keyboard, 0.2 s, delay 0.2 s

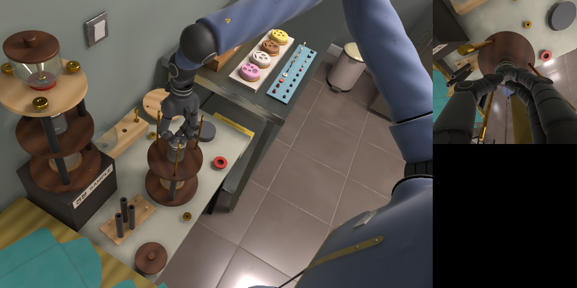R 24 796 652, 3 100 -7, 87 0 49, 2, tips 0 -14 177, 15 10 178, -15 11 179. Camera 1816, 14 77 62, 98 -18 0

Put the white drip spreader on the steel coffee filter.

> f1 x2
